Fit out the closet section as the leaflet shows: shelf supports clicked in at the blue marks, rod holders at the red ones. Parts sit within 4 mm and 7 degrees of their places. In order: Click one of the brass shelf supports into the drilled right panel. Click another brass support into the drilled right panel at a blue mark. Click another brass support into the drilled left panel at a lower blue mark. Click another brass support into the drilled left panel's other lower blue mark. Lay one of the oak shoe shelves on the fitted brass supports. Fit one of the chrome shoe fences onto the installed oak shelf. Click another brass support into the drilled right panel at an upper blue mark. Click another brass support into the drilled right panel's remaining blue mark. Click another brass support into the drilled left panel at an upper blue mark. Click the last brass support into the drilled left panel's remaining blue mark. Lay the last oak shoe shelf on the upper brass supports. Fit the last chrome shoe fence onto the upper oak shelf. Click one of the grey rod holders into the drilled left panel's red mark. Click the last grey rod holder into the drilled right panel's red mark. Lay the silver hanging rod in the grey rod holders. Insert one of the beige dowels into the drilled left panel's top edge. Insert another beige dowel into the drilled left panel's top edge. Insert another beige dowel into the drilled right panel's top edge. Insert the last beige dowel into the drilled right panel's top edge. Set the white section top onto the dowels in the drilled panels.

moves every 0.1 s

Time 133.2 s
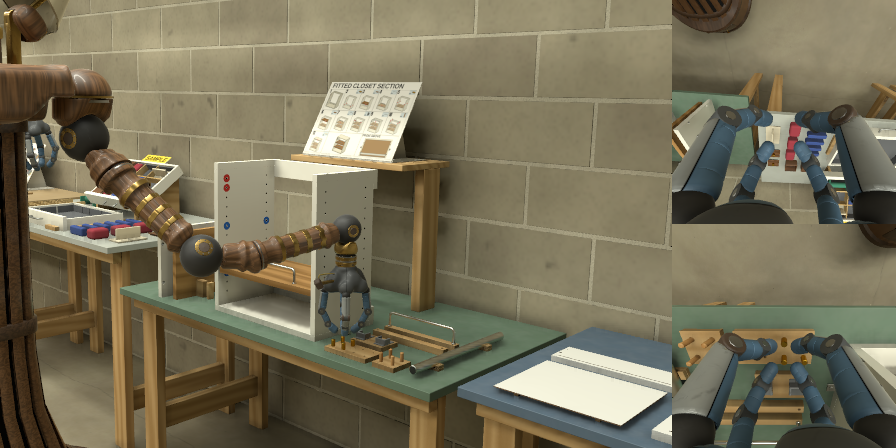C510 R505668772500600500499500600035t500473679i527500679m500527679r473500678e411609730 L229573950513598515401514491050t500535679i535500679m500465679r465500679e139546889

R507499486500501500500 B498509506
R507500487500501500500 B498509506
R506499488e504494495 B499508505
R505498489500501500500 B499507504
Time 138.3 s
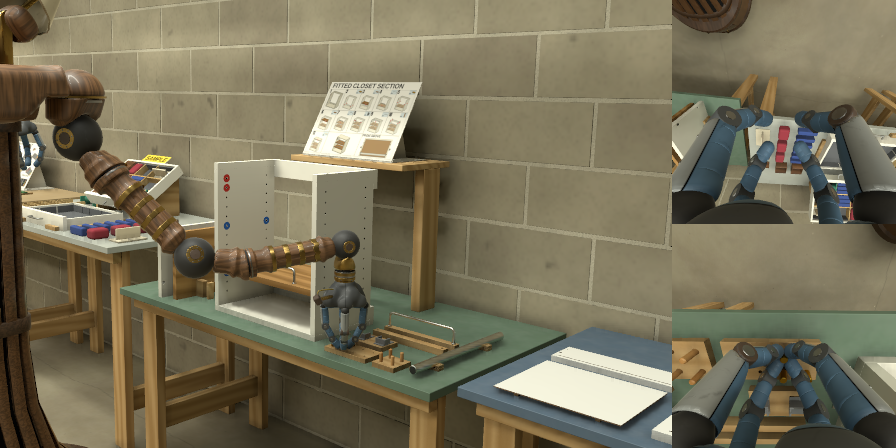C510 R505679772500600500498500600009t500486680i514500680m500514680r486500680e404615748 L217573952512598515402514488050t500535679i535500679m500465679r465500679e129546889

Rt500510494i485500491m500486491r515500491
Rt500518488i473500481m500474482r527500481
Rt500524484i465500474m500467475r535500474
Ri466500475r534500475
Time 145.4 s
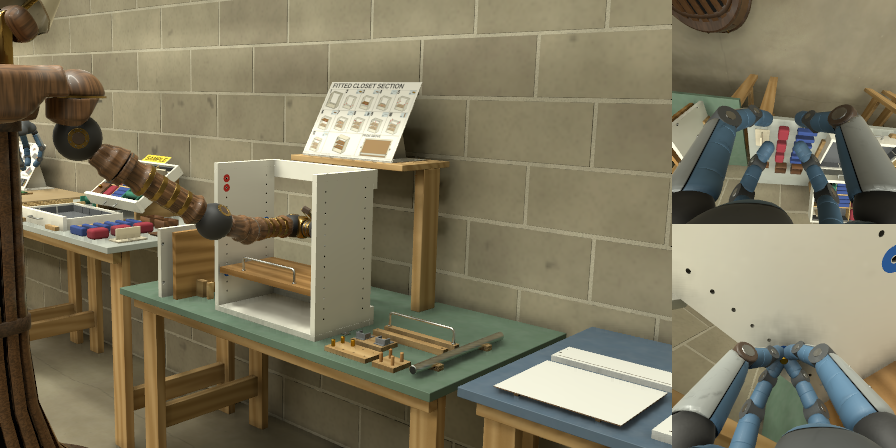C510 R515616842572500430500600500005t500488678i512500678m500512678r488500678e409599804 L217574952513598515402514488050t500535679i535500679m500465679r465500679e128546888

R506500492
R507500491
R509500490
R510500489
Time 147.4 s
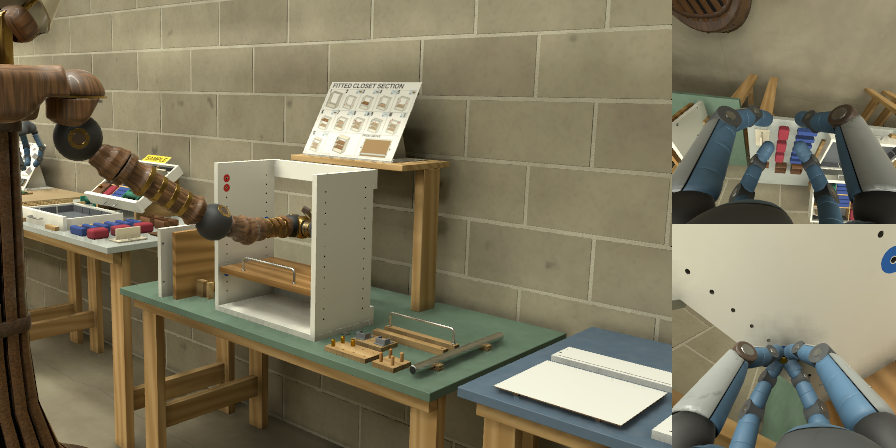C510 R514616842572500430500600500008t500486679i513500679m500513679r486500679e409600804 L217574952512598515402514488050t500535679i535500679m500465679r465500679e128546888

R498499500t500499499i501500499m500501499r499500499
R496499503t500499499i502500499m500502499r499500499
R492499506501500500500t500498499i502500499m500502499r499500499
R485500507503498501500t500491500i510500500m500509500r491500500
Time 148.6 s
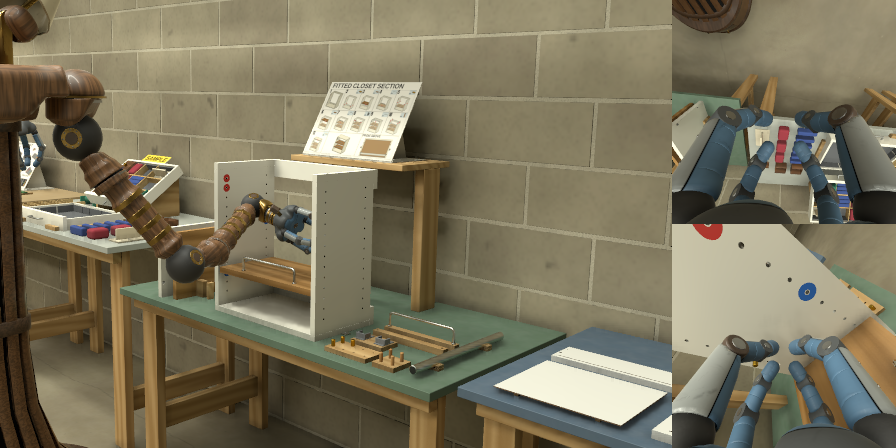C510 R488617831582532452487592538028t500477679i523500679m500524679r477500679e393625776 L217573952513598515402514488050t500535679i535500679m500465679r465500679e128546888

R459499454515499506500
R459500450515501506500
R462502449515502507500e454525480
R468507447515503509500e455521484
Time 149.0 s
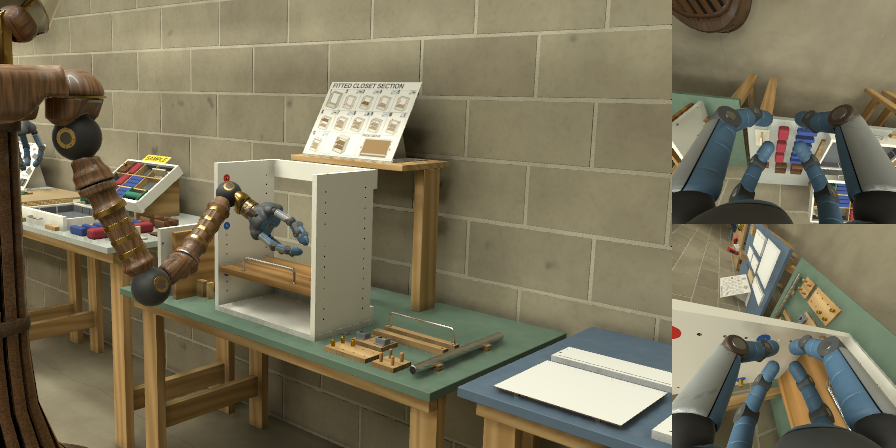C510 R469618811578551463478578559028t500477679i523500679m500524679r477500679e371639765 L217574952513598515402514488050t500535679i535500679m500465679r465500679e128546888

R475513443516504510500e456518490
R487520442517506511500e465513492
R499526443516507513500e480506492
R512531447515508513500e497500488
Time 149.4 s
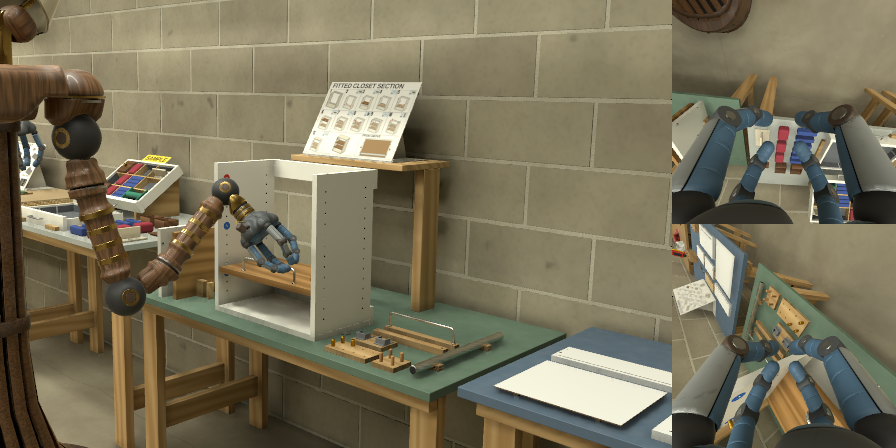C510 R465628787565571473472555578028t500477679i523500679m500524679r477500679e355645761 L217573952513598515402514488050t500535679i535500679m500465679r465500679e128546889

R522534452514509513500
R530536459513510515500
R536537466513510516500
R541534478513511516500
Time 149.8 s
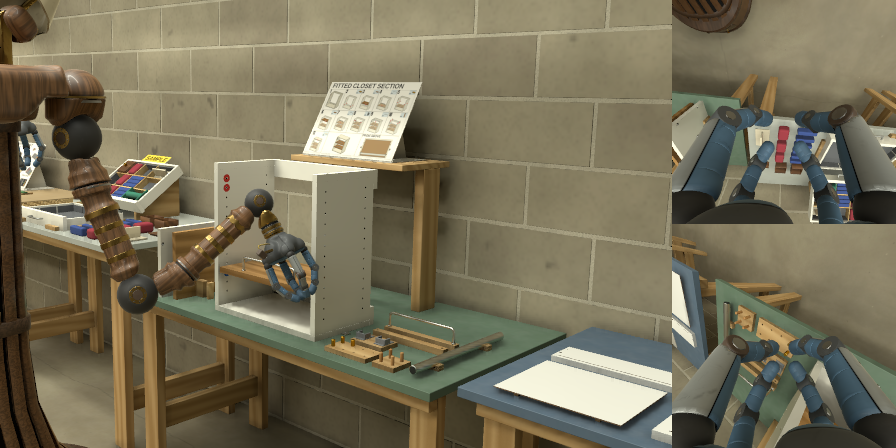C510 R478646770543588481475532592028t500477679i523500679m500524679r477500679e365641753 L217573952513598515402514488050t500535679i535500679m500465679r465500679e128546889

R544531488513512516500
R544526500511511515500
R541521510510510514500e553466498
R538518515508509513500e550464501
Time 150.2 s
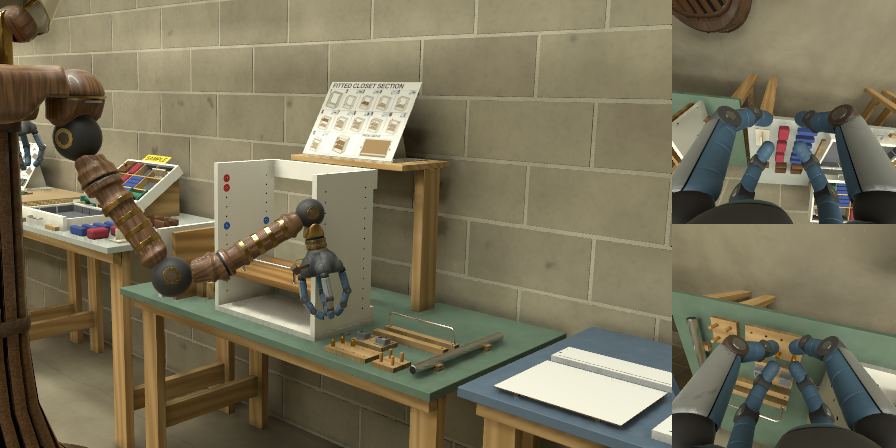C510 R494657771520597489486514598028t500477679i523500679m500524679r477500679e388628749 L217573952512598515402514488050t500535679i535500679m500465679r465500679e128546888

R534515514507508511500
R531514514507507509500
R528514514506507508500
R520515511504505506500
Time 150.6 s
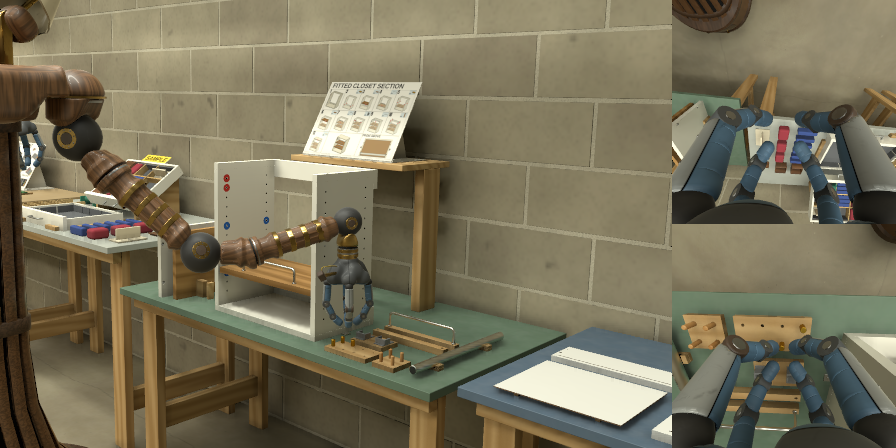C510 R509665778501600498498502600028t500477679i523500679m500524679r477500679e407612754 L217573952512598515402514488050t500535679i535500679m500465679r465500679e128546888

R512515506503502503500
R505510502501501500500
hold
R499500500
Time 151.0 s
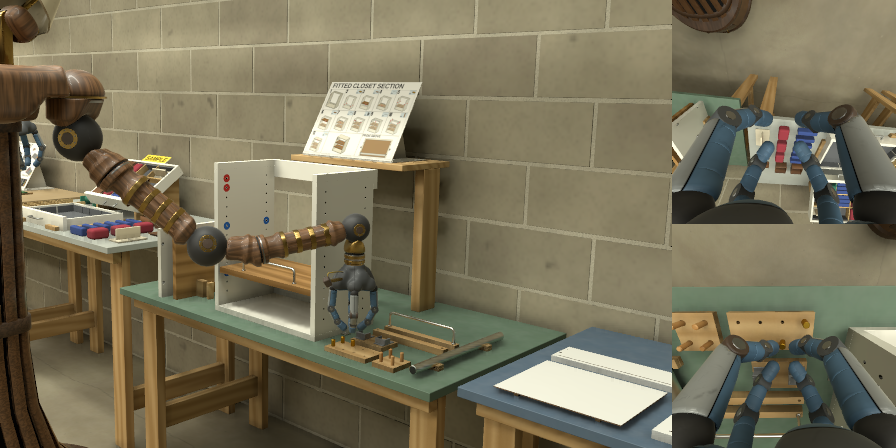C510 R511669779499600500499500600028t500477679i523500679m500524679r477500679e411608756 L217573951512598515402514488050t500535679i535500679m500465679r465500679e128546888

hold
hold
hold
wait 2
R499498501
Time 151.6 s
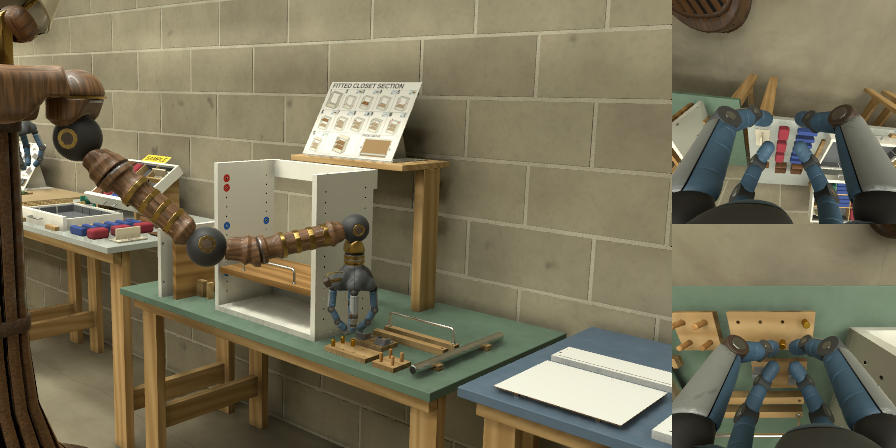C510 R511669779500600500499500600028t500477679i523500679m500524679r477500679e411609756 L217573952512598515402514488050t500535679i535500679m500465679r465500679e128546888

hold
hold
R500501499
R501510499
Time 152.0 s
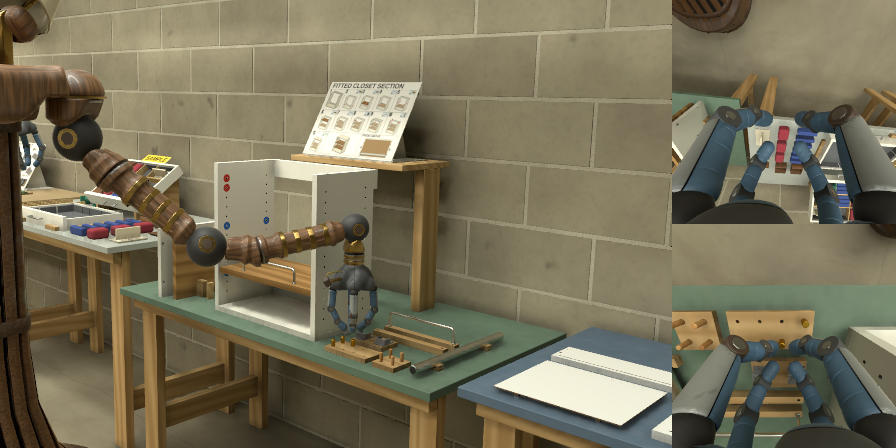C510 R511669779500600500499500600028t500477679i523500679m500524679r477500679e411609756 L217573952512598515402514488050t500535679i535500679m500465679r465500679e128546888

R502520500
R501524500
R500521499501500499500
R499512499
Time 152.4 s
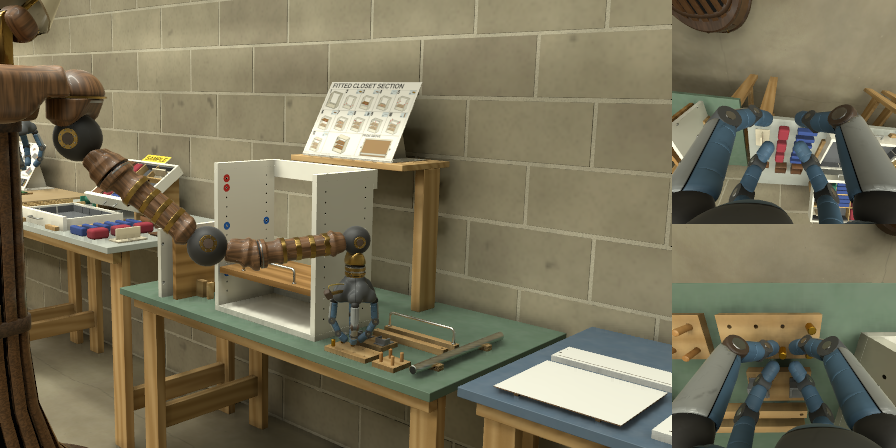C510 R512678780499600500499500600028t500477679i523500679m500524679r477500679e411609758 L217573952512598515402514488050t500535679i535500679m500465679r465500679e128546888

hold
R500499499
hold
Rt500503500i497500500m500497500r502500500
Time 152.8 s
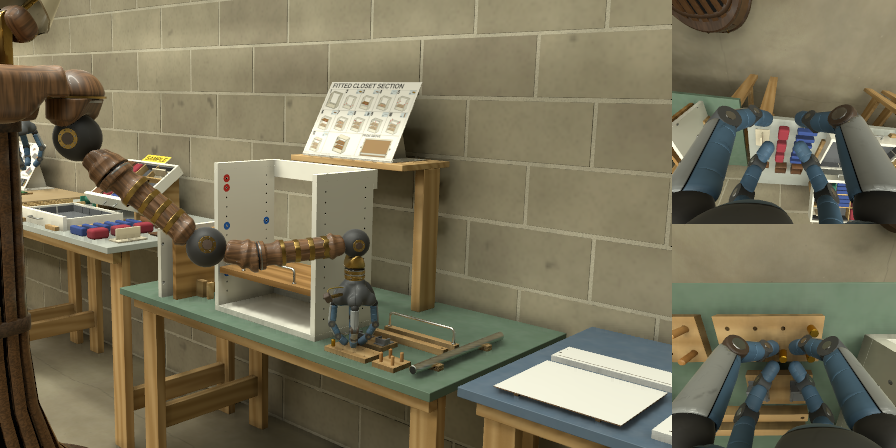C510 R512680780500600501499499600028t500477679i523500679m500524679r477500679e410609758 L217573952512598515402514488050t500535679i535500679m500465679r465500679e128546888

Rt500505500i494500500m500495500r504500500
Rt500505500m500495500r504500500
Rt500505500i494500500m500495500r505500500
Rt500505500i494500500m500495500r505500500
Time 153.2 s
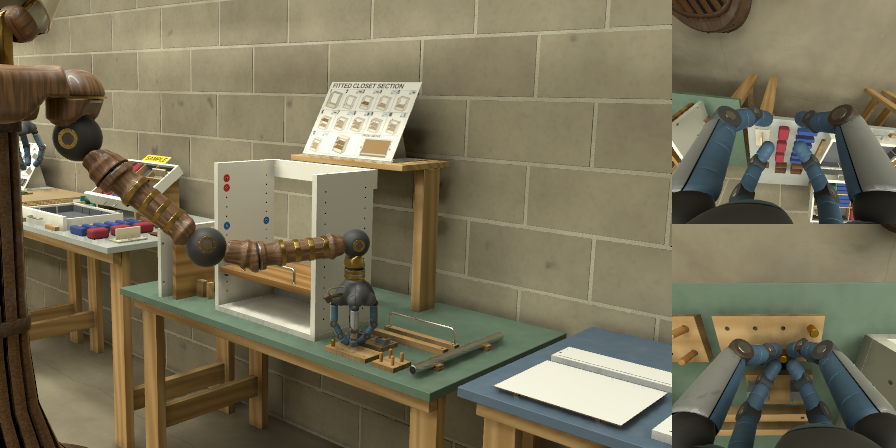C510 R512680780500600501499499600017t500482679i518500679m500519679r481500679e410609758 L217573952512598515402514488050t500535679i535500679m500465679r465500679e128546888

Rt500505500i494500500m500494500r505500500
Rt500505500i493500499m500494500r505500500
Rt500499500i498500499m500494500r505500500
Rt500501499i497500498m500498499r501500499
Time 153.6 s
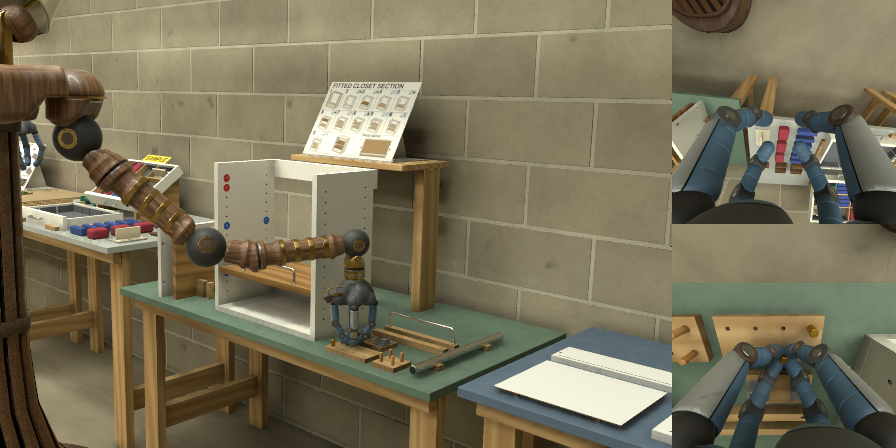C510 R512679779500600501499499600009t500486680i514500680m500514680r485500680e410609757 L217573952512598515402514488050t500535679i535500679m500465679r465500679e128546888

Rt500511494i484500491m500486491r513500492
Rt500518490i474500484m500477484r522501485
Rt500518489i473500482m500475483r524500484
Ri474500483
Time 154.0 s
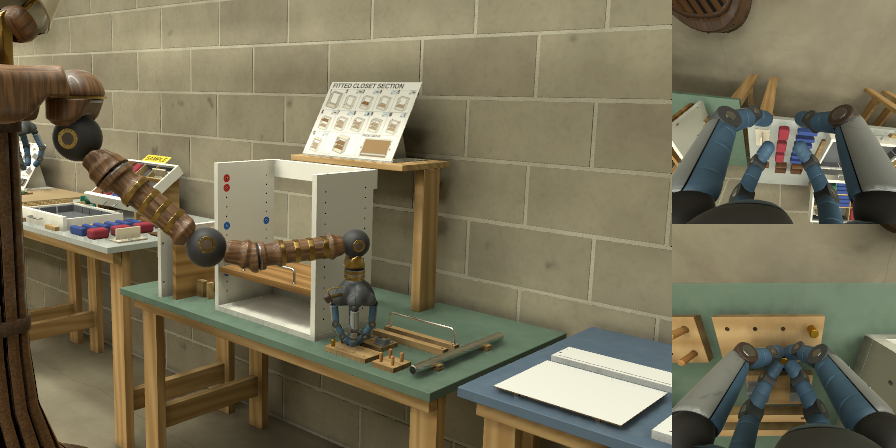C510 R512680779500600501499499600005t500487679i512500679m500512679r487500678e410609757 L217573952512598515402514488050t500535679i535500679m500465679r465500679e128546888

Rm501476484r523500485
hold
hold
R500491500
R500482500
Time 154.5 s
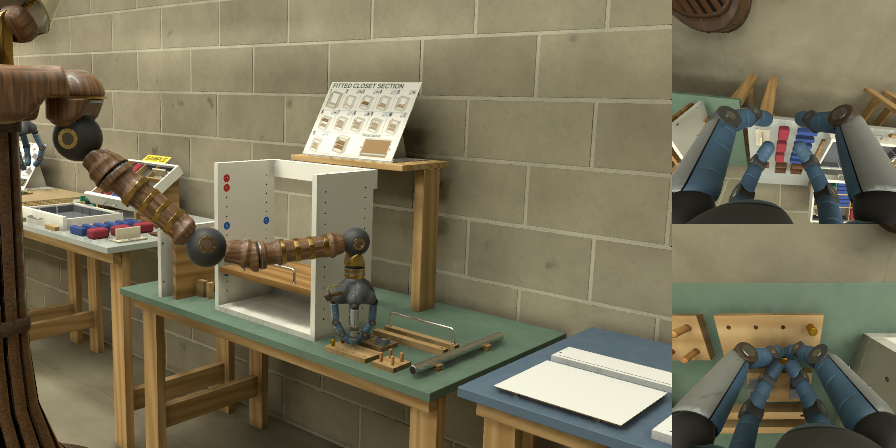C510 R512677780500600501499499600005t500487678i512500679m500512679r487500678e410609757 L217573952512598515402514488050t500535679i535500679m500465679r465500679e128546888

R499478499t500518489i473500482m501474483r524500484
R497478498t500517490i474499483m501476484r523500485
R490478494498500496500
R483478490497500492500t500519488i471499480m501473481r526500482
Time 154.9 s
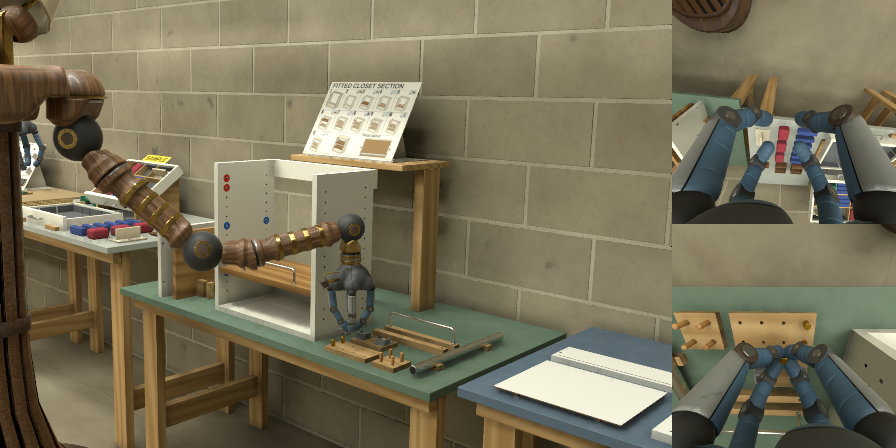C510 R511668779503600499499501600005t500487679i512500679m500512679r487500678e408612755 L217573952512598515402514488050t500535679i535500679m500465679r465500679e128546888

R477479487497500491500i472499481m501473482r525500483
R473480485496500489500t500521486i469499478m501470479r528500480
R469483484495500487500t500523485i466499475m501467476r531500478
R467482485495500487500t500523484r531500477
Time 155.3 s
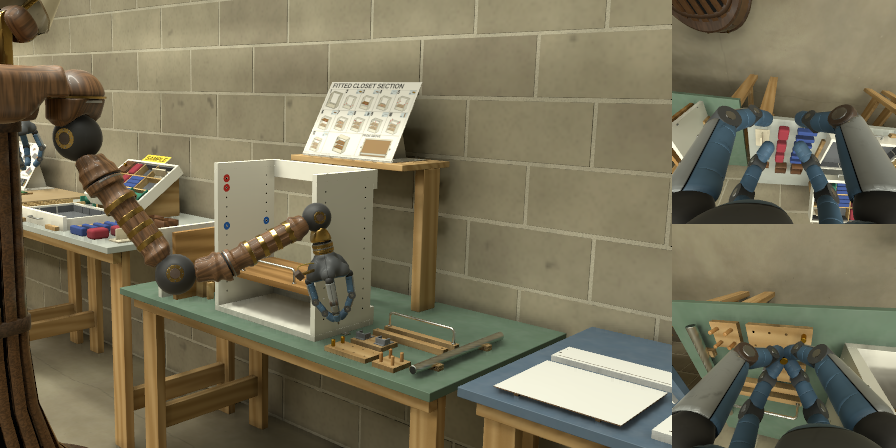C510 R498658771524597493500508600005t500488678i512500679m500512679r487500678e391627750 L217573951512598515402514488050t500535679i535500679m500465679r465500679e128546888

R464478490493500485500
R461475494490501483500
R459471504488502483500
R458467516486502484500e459519516
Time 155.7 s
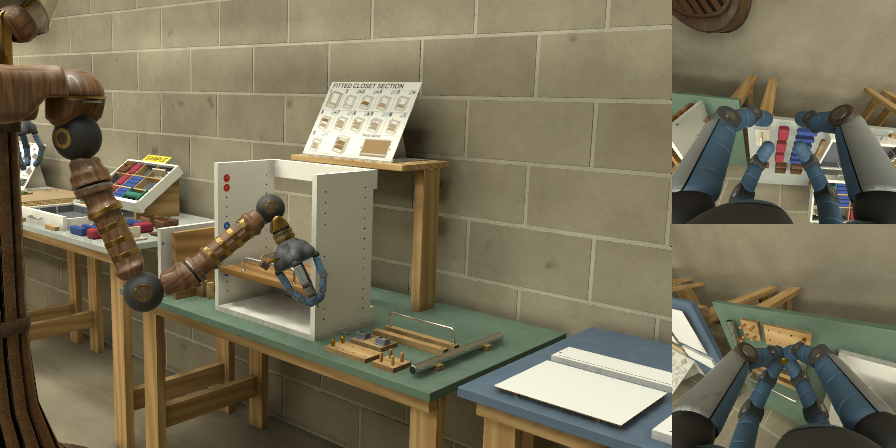C510 R481645771548585478505522597005t500488678i512500679m500512679r487500678e369640753 L217573952512598515402514488050t500535679i535500679m500465679r465500679e128546889

R461467527484503485500e471512517
R467467534483504487500e484507519
R472468540482504487500e494503519
R476470542481504485500e500500517
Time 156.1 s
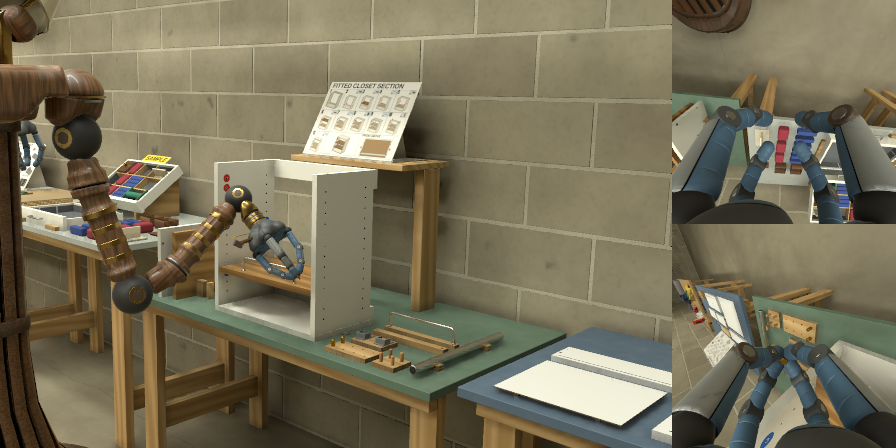C510 R468630786562565456517544588005t500488678i512500679m500512679r487500678e359644761 L217574952512598515402514488050t500535679i535500679m500465679r465500679e128546889

R484474542480503484500
R493479540480501483500
R503484539480501482500
R511488538479501482500e518493514
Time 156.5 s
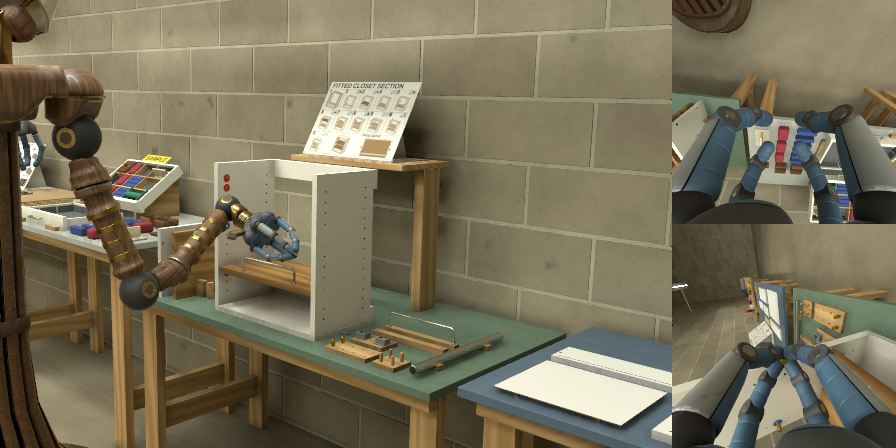C510 R467620803573531439533562571005t500488678i512500679m500512679r487500678e363643766 L217574952512598515402514488050t500535679i535500679m500465679r465500679e128546889

R518492539480503485500e528488519
R523494539481505487500e541480523
R523495526486505490500t500521487i468499478m501470478r528499481e533482520
R519497508493502495500t500523485i466499475m501467475r530499478e514491514
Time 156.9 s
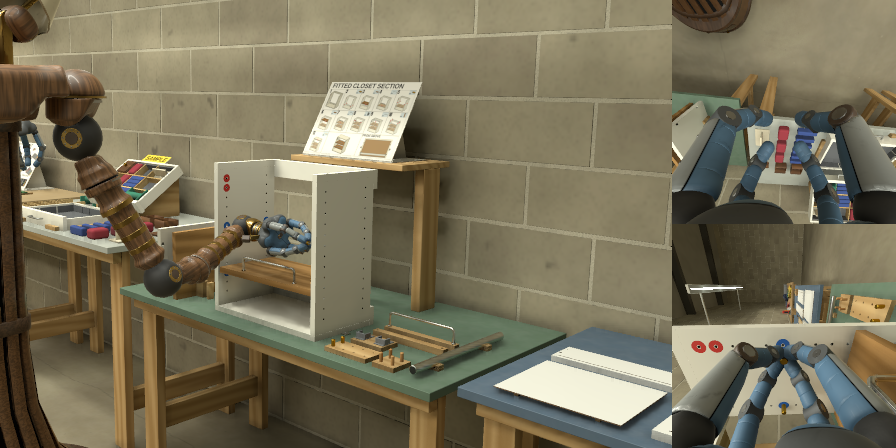C510 R475616817572503430548570552005t500488678i512500679m500512679r487500678e377636775 L217574952512598515402514488050t500535679i535500679m500465679r465500679e128546888

R512498499497500499500r531499478e500499507
Re496502505
R501500498m501468476r530499479
Rt500517490i474499483m501475484r522499486
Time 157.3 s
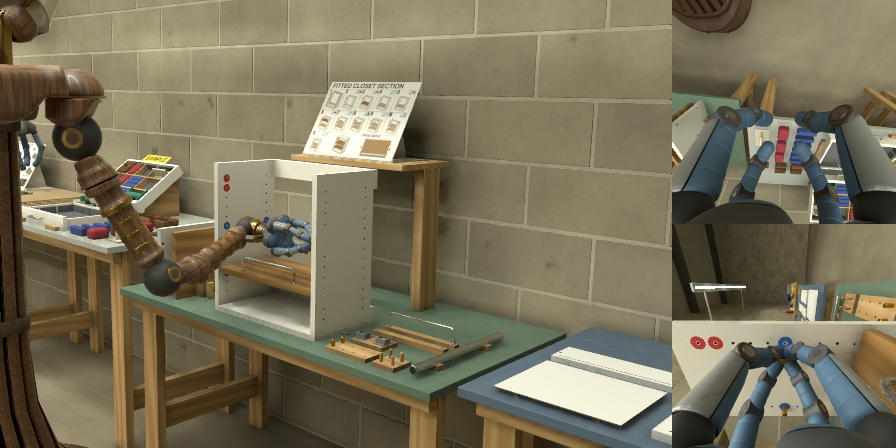C510 R478616817571500430549571550005t500488678i512500679m500512679r487500678e377636778 L216573952513598515402514488050t500535679i535500679m500465679r465500679e128546888

Ri475499483m501476484
hold
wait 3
R500500498
hold
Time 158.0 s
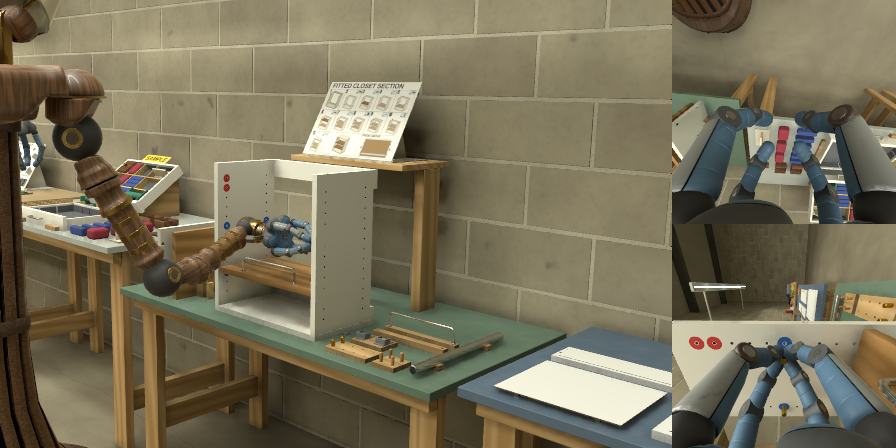C510 R479616816572500430549571550005t500487679i512500679m500512679r487500678e376636777 L217574952512598515402514488050t500535679i535500679m500465679r465500679e128546888

R500500498
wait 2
R503500495500500499500
R507501491
R508501490
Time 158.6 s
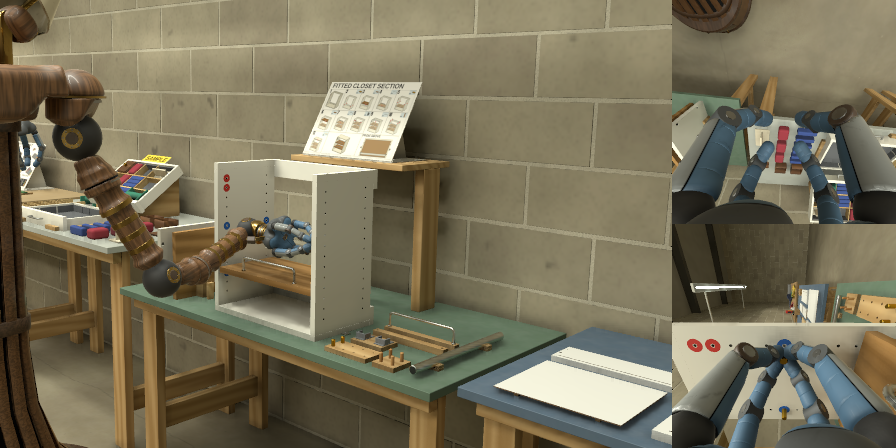C510 R480616815571500430550571550005t500487679i512500679m500512679r487500678e376636776 L217574952512598515402514488050t500535679i535500679m500465679r465500679e128546888

R506501492
R503500495
hold
hold
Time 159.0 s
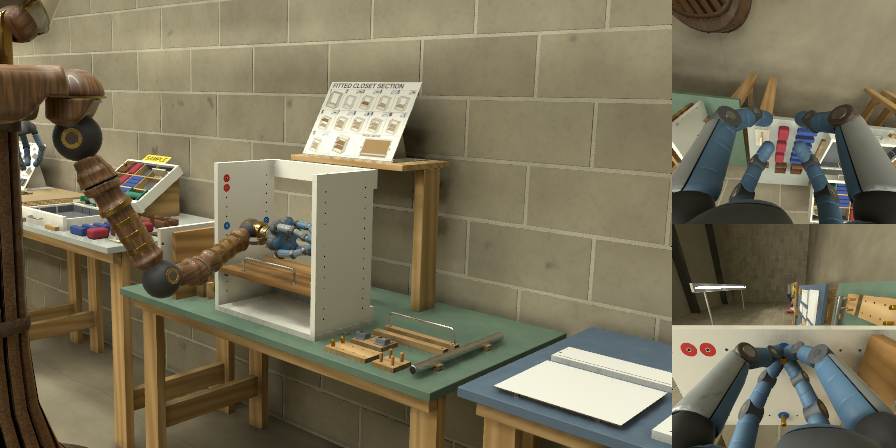C510 R482616813572500430550571550005t500487679i512500679m500512679r487500678e376636776 L217574952512598515402514488050t500535679i535500679m500465679r465500679e128546888

hold
R502500497
R503500496
R504500495
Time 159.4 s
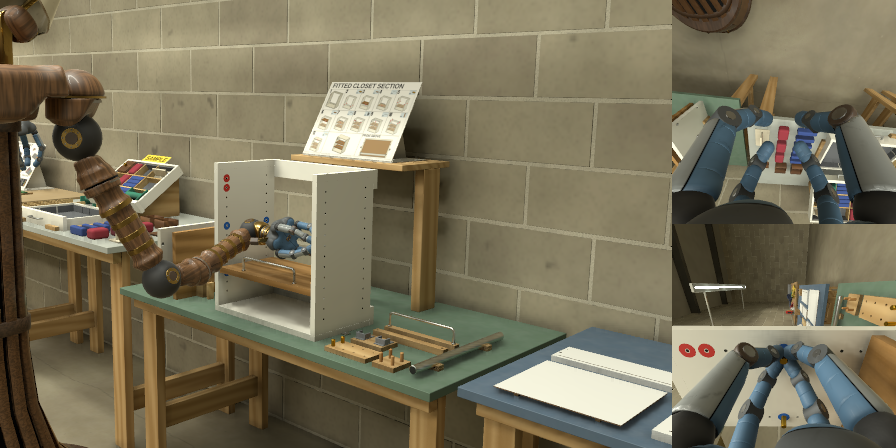C510 R482616812572500430550571550005t500487679i512500679m500512679r487500678e376636775 L217574952512598515402514488050t500535679i535500679m500465679r465500679e128546888

R504500495t500518489i475498483m502476484r522499486
R504500495
R504500495
R504500495
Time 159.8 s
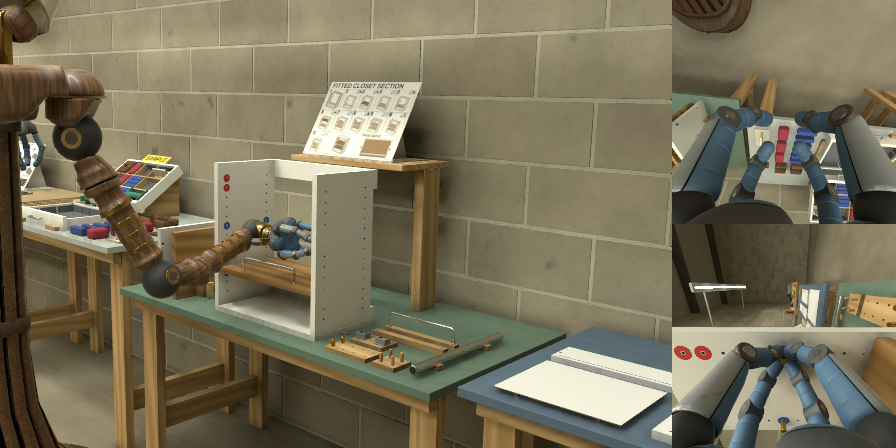C510 R484616811572500430550571550005t500487679i512499679m500512679r487500678e376636775 L217574952512598515402514488050t500535679i535500679m500465679r465500679e128546888

R505500494t500519488i473498482m502475483r523499485
R506500493t500521486i470498479m502472480r526499483
R507500491t500523484i467498476m501469477r529499480
R509500490t500524484i466498475m501467476r530499479
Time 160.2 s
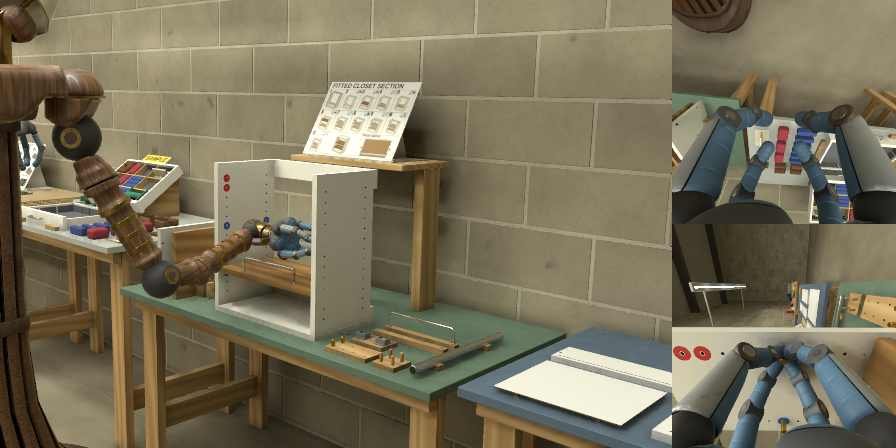C510 R484616811572500430549571551005t500488678i512499679m500512678r487500678e376636775 L216574952513598515402514487050t500535679i535500679m500465679r465500679e128546888

R510500490t500523484i465501474m500467476r532500477
R501501498 B500500500
R501500498
hold
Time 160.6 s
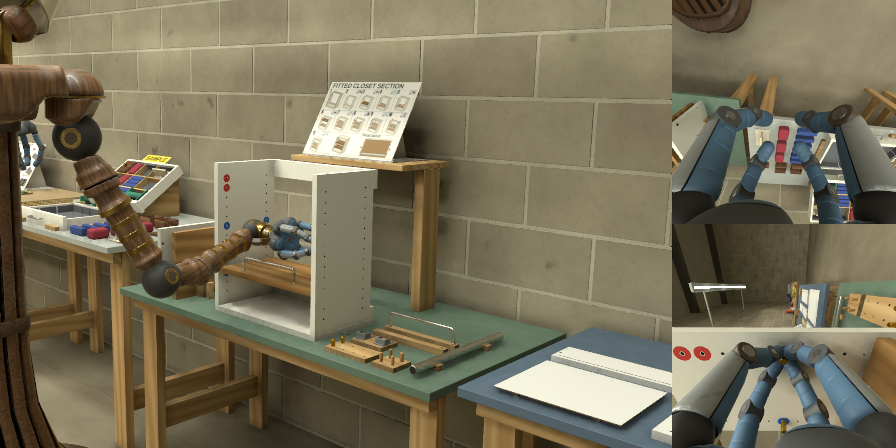C510 R484616811572500430549571550005t500488678i512500679m500512678r487500678e376636775 L217573952512598515402514488050t500535679i535500679m500465679r465500679e128546889

hold
hold
hold
R500500498
R499500499
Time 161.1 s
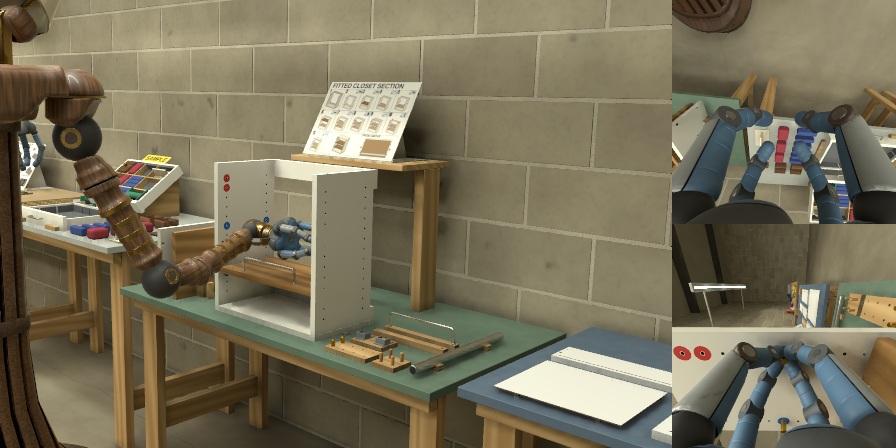C510 R484616811572500430549571550005t500488678i512500679m500512678r487500678e376636775 L216574952512598515402514487050t500535679i535500679m500465679r465500679e128546888

R498500500t500521486i468500477m501470478r529500479
R497500501t500516490i474500483m501476484r523500485
Rt500519488i471500480m501473481r526500482
Rt500521486i468500477m501469478r529500479
Rt500523484i465500474m501467475r532500476
hold
Rt500518489i473500482m500474482r525500483
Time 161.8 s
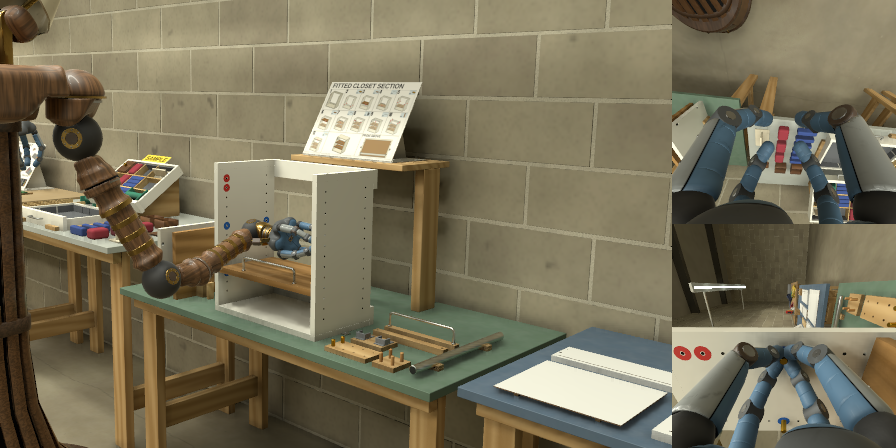C510 R484616811572500430549571550005t500488678i512500679m500512678r487500678e376636775 L217573952512598515402514487050t500535679i535500679m500465679r465500679e128546888

R498500500t500506497i490500495m500491495r509500495
R499500499t500499500i501500500m500501500r499500500
Rt500499500i501500500m500501500r499500500
R499500500t500499499i501500499m500501499r499500499
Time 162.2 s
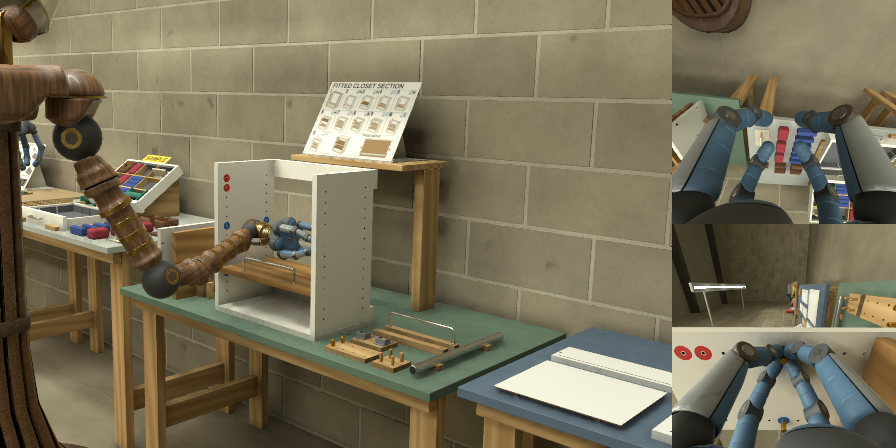C510 R484616811572500430549571550009t500485679i514500680m500514679r485500679e376637775 L216574952512598515402514487050t500535679i535500679m500465679r465500679e128546888

R496500503t500498499i502500499m500502499r499500499
R492500505501500500500t500495499i507500499m500506499r495500499
R484499506503500501500t500491500i511500499m500509500r490500500
R477497504506499504500t500493501i508500500r492500501
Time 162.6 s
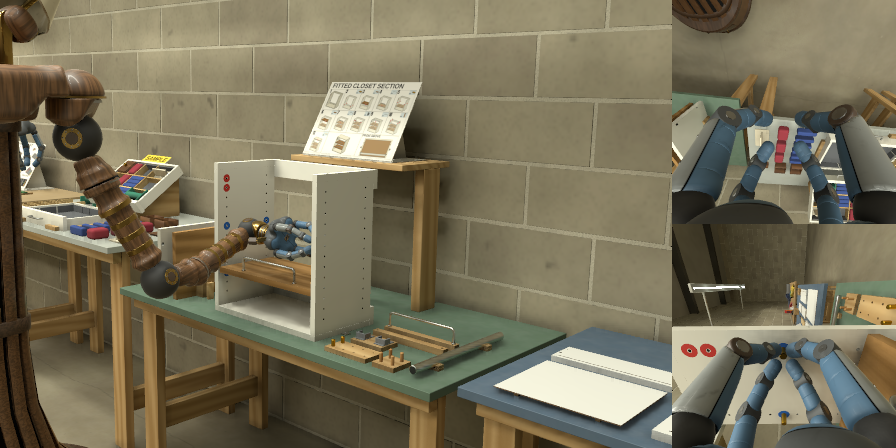C510 R480616813572501430549570552020t500480678i520500678m500519678r480500677e374637776 L216574952512598515402514487050t500535679i535500679m500465679r465500679e128546888

R472496491512498509500r496500501
R470497475518497513500
R475503460521498516500
R483511450520500517500
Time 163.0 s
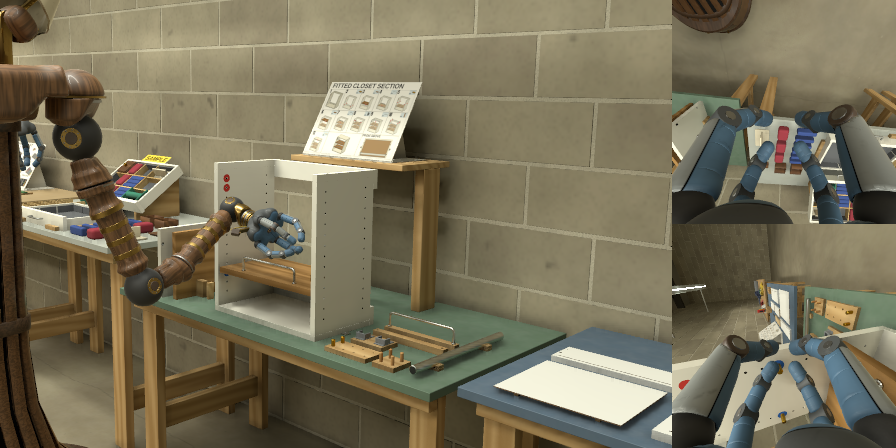C510 R467617805572532438534562571028t500476679i524500678m500524678r476500678e363643773 L216574952512598515402514487050t500535679i535500679m500465679r465500679e128546888

R496519447519500518500e488505485
R507526448519500517500e496502483
R519531452518499516500
R527534457517498514500
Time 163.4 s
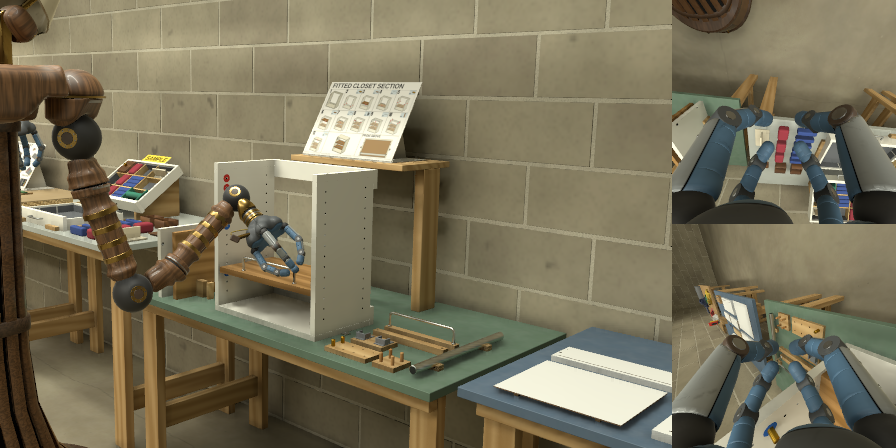C510 R469629783560565453519546587028t500476679i524500678m500524678r476500678e358644766 L216573952512598515402514487050t500535679i535500679m500465679r465500679e128546888

R533535462515498512500
R536536466514497512500
R538538472515497514500
R539539480516497517500
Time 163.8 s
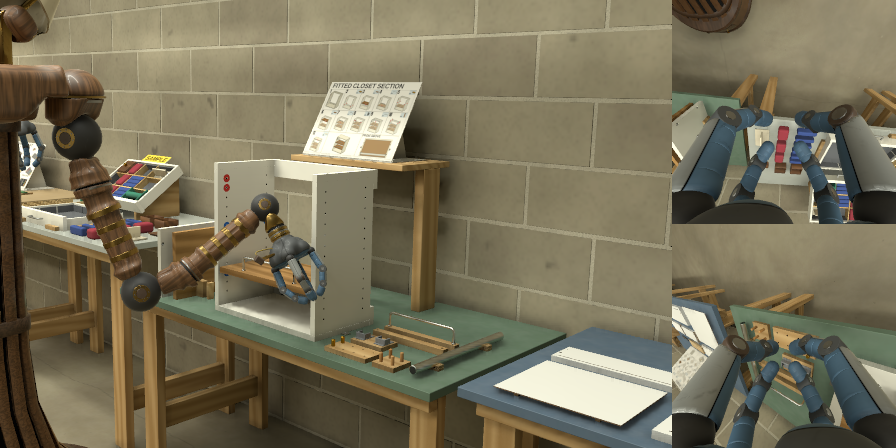C510 R482644770548582469509530595028t500476679i524500678m500524678r476500678e367641760 L216574952513598515402514487050t500535679i535500679m500465679r465500679e128546888

R535536494516497520500
R529530510515498522500
R522524522513499523500
R515519527510499521500
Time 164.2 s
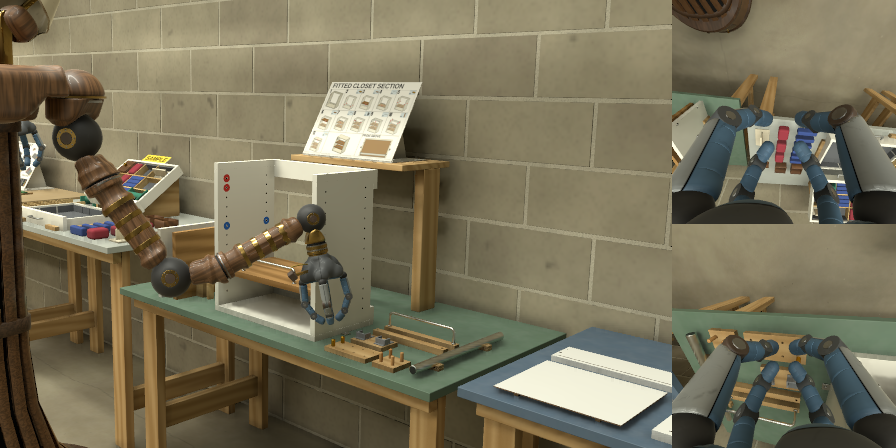C510 R496662772515599493500507600028t500476679i524500678m500524678r476500678e389628757 L217573952512598515402514487050t500535679i535500679m500465679r465500679e128546888

R508517521507499515500
R503516512504500508500
R501510504
R500503501
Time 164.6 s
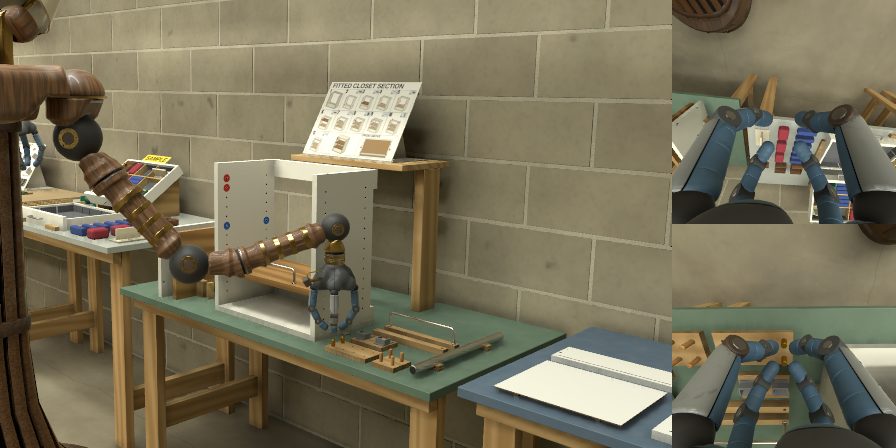C510 R498669779500600500500500600028t500476679i524500678m500524678r476500678e398622759 L217573952512598515402514487050t500535679i535500679m500465679r465500679e128546888

R500500500500499500500
hold
hold
hold
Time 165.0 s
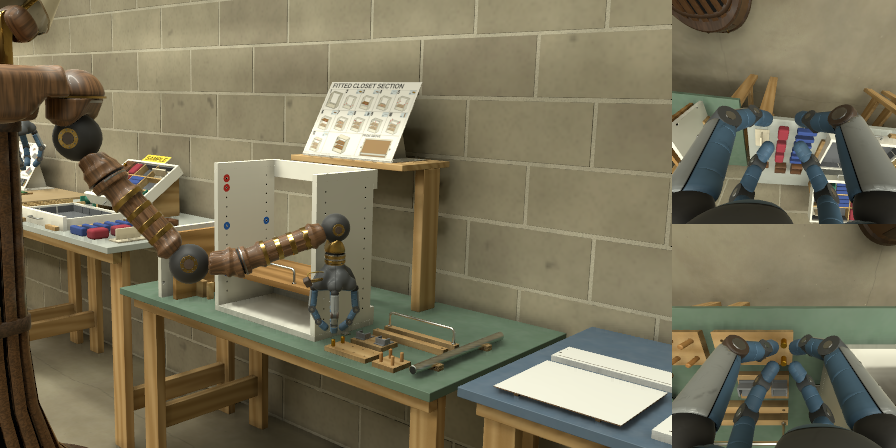C510 R498669779500600500499500600028t500476679i524500678m500524678r476500678e398621760 L217573952512598515402514487050t500535679i535500679m500465679r465500679e128546888

hold
hold
R499499500
hold
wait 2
